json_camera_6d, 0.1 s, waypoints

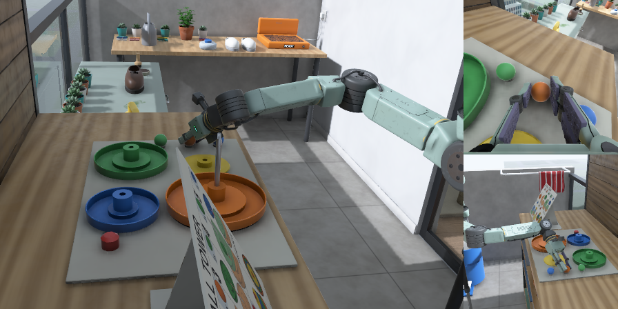R -116 -49 1288, -48 24 84, 77 -35 54, 34. Base. Camera 543, 6 -91 -42
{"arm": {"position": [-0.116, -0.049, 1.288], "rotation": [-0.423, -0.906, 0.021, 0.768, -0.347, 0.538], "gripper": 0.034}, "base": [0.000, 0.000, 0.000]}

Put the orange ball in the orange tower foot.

{"arm": {"position": [-0.114, -0.064, 1.279], "rotation": [-0.424, -0.906, 0.021, 0.768, -0.346, 0.539], "gripper": 0.026}, "base": [0.000, 0.000, 0.000]}
